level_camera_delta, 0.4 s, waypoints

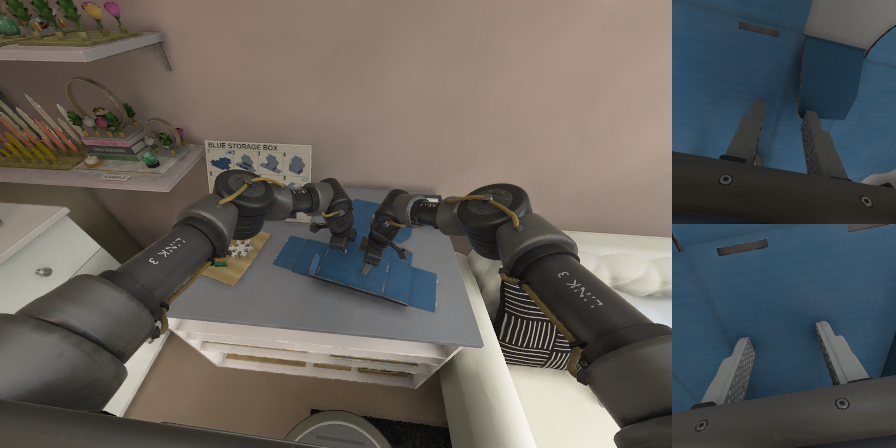R 103 677 481, -20 98 6, -26 0 -97, 58. L 33 653 544, 14 95 28, 29 -31 90, 35. Base. Head 6 45. Camera 694, 0 71 70, 100 0 0

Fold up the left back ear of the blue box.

R499516497499500500502 L494513451467504495535
